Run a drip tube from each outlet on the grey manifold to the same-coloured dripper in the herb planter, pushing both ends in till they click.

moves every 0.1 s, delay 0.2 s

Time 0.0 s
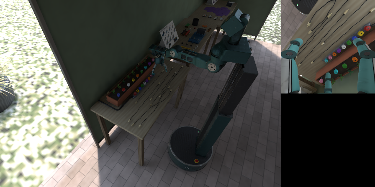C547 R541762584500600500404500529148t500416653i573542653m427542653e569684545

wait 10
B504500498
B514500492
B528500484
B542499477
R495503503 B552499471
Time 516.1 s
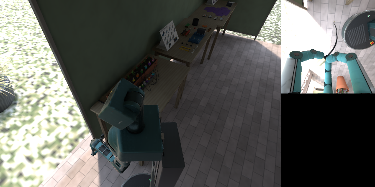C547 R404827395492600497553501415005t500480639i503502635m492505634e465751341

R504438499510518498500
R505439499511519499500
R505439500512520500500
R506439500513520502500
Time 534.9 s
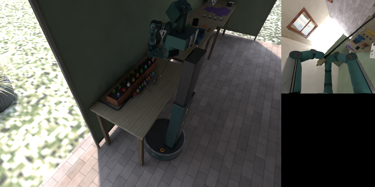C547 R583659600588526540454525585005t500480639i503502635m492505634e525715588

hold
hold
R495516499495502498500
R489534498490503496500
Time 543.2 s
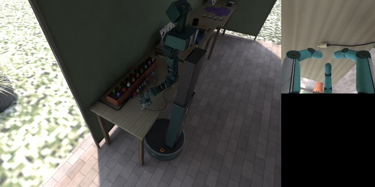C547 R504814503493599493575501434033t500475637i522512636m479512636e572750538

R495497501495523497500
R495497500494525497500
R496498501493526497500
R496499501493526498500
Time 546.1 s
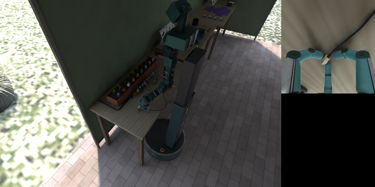C547 R501829505489599501498500400030t500477636i520512636m480512636e557753525

Rt500503500i496498500m504498500
Rt500503500i496498500m504498500
Rt500499500i496498500m499500500
Ri496498500
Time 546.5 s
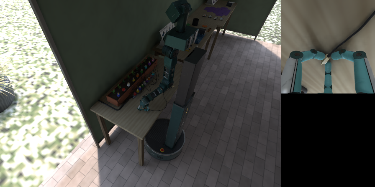C547 R501829505489599501498500400020t500481636i516509636m484509636e557753525

Ri496498500
Rt500501500i499500500m501500500
Rt500509495i490494492m512493492
Rt500515490i483490484m519489485
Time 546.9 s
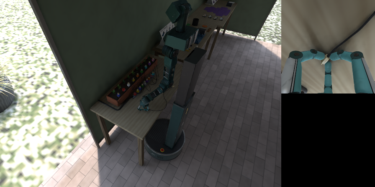C547 R501829505489599501498500400018t500481636i512507637m484509636e557753525

Rt500513492i485491487m516491488
Ri488493490m513492490
R500497500499500500500t500515491i488493489m512493490
R500494500498500500500m512493490
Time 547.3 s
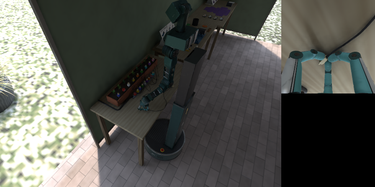C547 R501829505489599501498500400009t500481636i507504633m490506634e557753525

R500490500496500500500t500517490i487493489m513493489
R500485500493500500500t500518489i486492488m514492488
R500479500491500501500i486492487
R501478501491500501500t500519488i485491486m515491487
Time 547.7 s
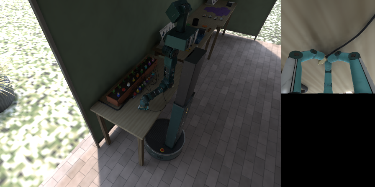C547 R501827505489599498498497400008t500481637i506504633m491505634e559753526

R500485500494500500500t500520487i485491485m515491486
Rm516491485
Rt500521486i484491484m516491484
Ri483490483m517490483
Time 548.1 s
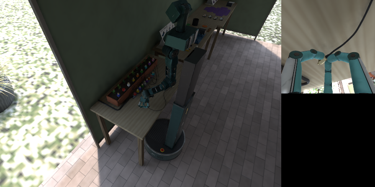C547 R501819505489598486498486401008t500480637i506503634m491505634e564753529

R500500500t500522485
Ri483490482m518490482
Rt500523484i482489481m519489481
Rt500524484i481489480m519489480
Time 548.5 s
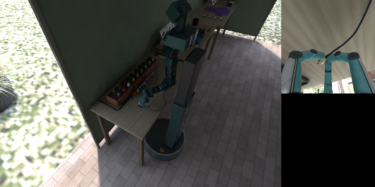C547 R501819505489598486498486401007t500480637i506503634m492505634e564753529

Rt500524483i481489479
Rt500525482i480489478m520489478
Rm520488478
Rt500526481i480488477m521488477
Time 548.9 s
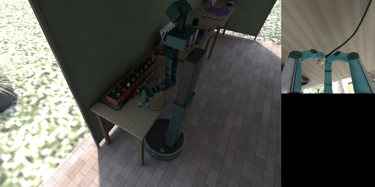C547 R501819505489598486498486401007t500480637i505503634m492505635e564753529

hold
Rt500526480i479488475m521488475
hold
hold
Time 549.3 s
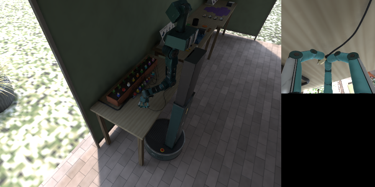C547 R501819505489598486498486401007t500480637i505503634m492505635e564753529

hold
hold
hold
hold
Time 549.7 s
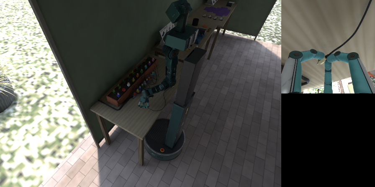C547 R501819505489598486498486401007t500480637i505503634m492505635e564753529

hold
hold
hold
R497486501
R492472503498501500500
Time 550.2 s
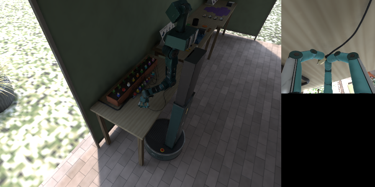C547 R501819505489598486498486401007t500480637i505503634m492505635e564753529

R485466507492507501500
R481468510486514502500
R481473511482518503500
R482478511480519503500
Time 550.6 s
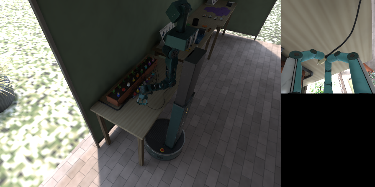C547 R497808507487597479491478403007t500480638i505503634m492505635e564753527

R484482511479519503500t500527480i478487475m522487475
R484483511479519503500
R485485511480519503500
R486487511480519502500
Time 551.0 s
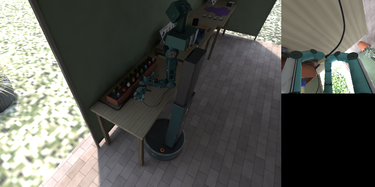C547 R489799511474587457468451419007t500480638i505503634m492505635e563753523

R487488510480519502500
R488489510479519503500
R489489511479519503500t500528479i478487474m523487474
R489490511480520503500
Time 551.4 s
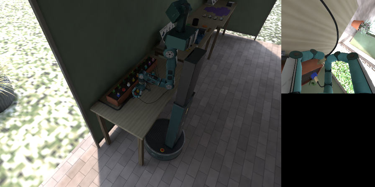C547 R483792515457570444452429448006t500480638i505503635m492504635e561753520

R489490511480520502500
R490491511479519502500
R491491511479519503500
R491492511480519503500
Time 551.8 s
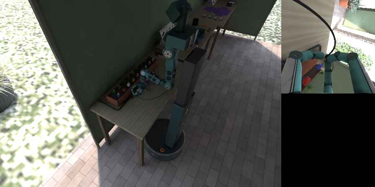C547 R478788519437551441446417487006t500480638i505503635m492504635e561753518

R492492511480519503500
R492492512479519503500
R493493512479519503500
R493493512479519503500
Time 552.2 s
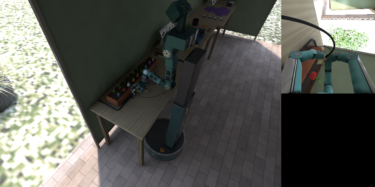C547 R473783524420530448451417527006t500480638i505503635m492504635e561753516

R493493513480519502500
R492494514480519502500
R493495514479519503500
R493496515479520503500
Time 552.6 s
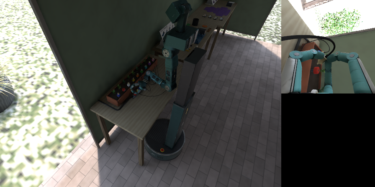C547 R470780531407514466467429562006t500480638i505503635m492504635e562753513

R492497516480520503500
R490499517480519503500
R487502519480519503500
R483506522481518503500
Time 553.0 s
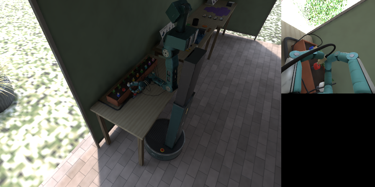C547 R466778538400503492491450586006t500480638i505503635m492504635e564752510

R475513526486513502500
R468519527493506501500
R469519521498502500500
R476515514
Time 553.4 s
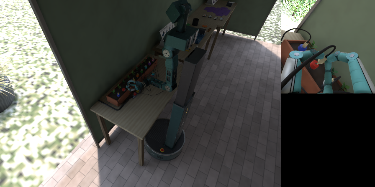C547 R458782548401499513513472595006t500480638i505503635m492504635e563753513

R487508506
R496502501
hold
hold
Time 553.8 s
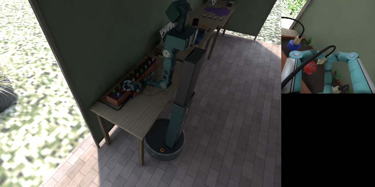C547 R449787554401500514513473595006t500480638i505503635m492504635e553754523

hold
hold
hold
hold
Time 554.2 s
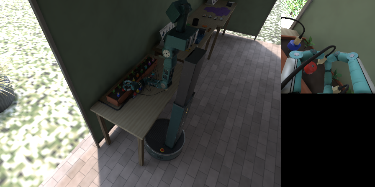C547 R449787553401500514513473595006t500480638i505503635m492504635e553754523

hold
hold
hold
hold
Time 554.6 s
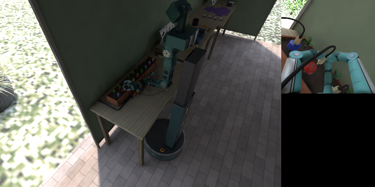C547 R450787553401500514513473595006t500480638i505503635m492504635e553754523

hold
hold
hold
hold
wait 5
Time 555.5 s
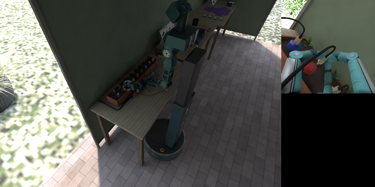C547 R449787553401500514513473595006t500480638i505503635m492504635e553754523

hold
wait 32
R497506499501499500500
R495512498503498500500
R496512498
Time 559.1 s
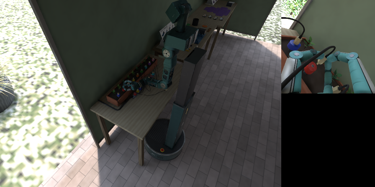C547 R449787553401500514513473595006t500480638i505503635m492504635e553754523

R499509500
R500507500
R500506500
R500507500
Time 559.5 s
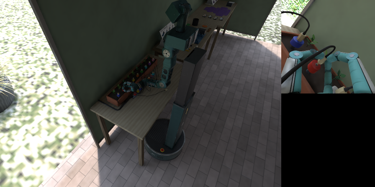C547 R448792553401499512512470595006t500480638i505503635m492504635e551753525

R500510500
R500511500500500499500
R500513500
R500513500
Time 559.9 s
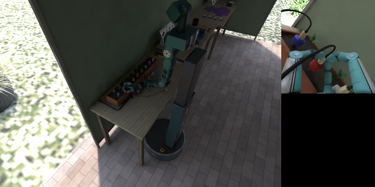C547 R448793553401498512512470595006t500480638i505503635m493504635e549753526

R500511500
hold
hold
hold
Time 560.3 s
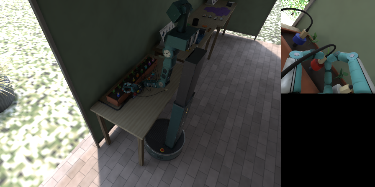C547 R448794553401498512512470595006t500480638i505503635m493504635e548753527

R500505500
R500501499t500526480
Rt500523484i484491481m517490481
R500501500t500512493i498499494m504498494
R501501500t500504498i509505501m494504500
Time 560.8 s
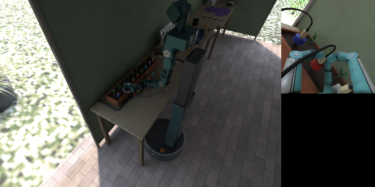C547 R448794553401500512512471595006t500480638i505503635m493504635e549753526

Rt500503498i511506501m492505501
Rt500504498i511506502m491505502
Ri508505502m495503502
Rt500504498i506503502m499501501
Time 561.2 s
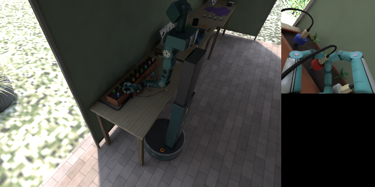C547 R448795553401500512511470595016t500480638i512507635m487507635e549753526

Rt500501497i506504501m498501500
R502498501t500499498i507504501m497502500
R504497501t500498498i502501500
Ri499499500
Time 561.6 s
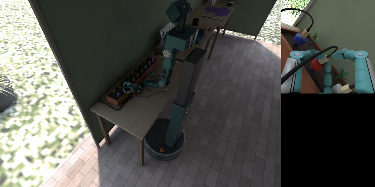C547 R448795553401500512511470595025t500481637i520512637m484510637e549753526

Rt500499499
Rt500499499i497499500
hold
R500500499t500498501i501501500m498501500
R505497499
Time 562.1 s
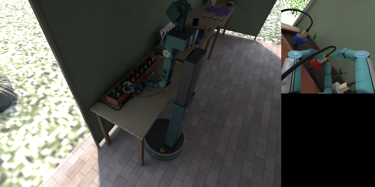C547 R449794553401500512512470595028t500478635i520511637m481511637e550753525

R510495499t500497502i503501500m497502500
R516492498t500496501i503502500m497502500
R519490497t500498501i502501500m498501500
R522489497t500494500i505503500m495503500
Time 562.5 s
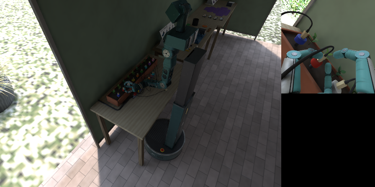C547 R452792553401500512511470595033t500476637i521512637m479512637e552754524

R523489497
R527491497499500499500
R529492495497500497500t500500499i501500500m499500500
R527492492492501490500t500496503i504503504m495503504
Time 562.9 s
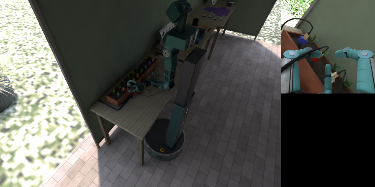C547 R461788551401500512511470595043t500470637i526515637m474515637e558753517

R521493489487501483500i503502502m496502503
R512495487486500478500t500490508i507504509m492505509
R505497486487498476500i503501502m498501502
R502498486488498475500t500491507i506504508m494503508
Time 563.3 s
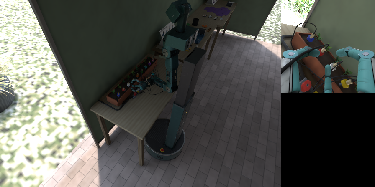C547 R472785547403519511508482598052t500466639i529517640m470517640e564751507

R502500486488499474500t500496504i504502506m496502506
R504500486490500474500t500499503
R506500486492501474500
R508501486493503473500t500501502i500500501
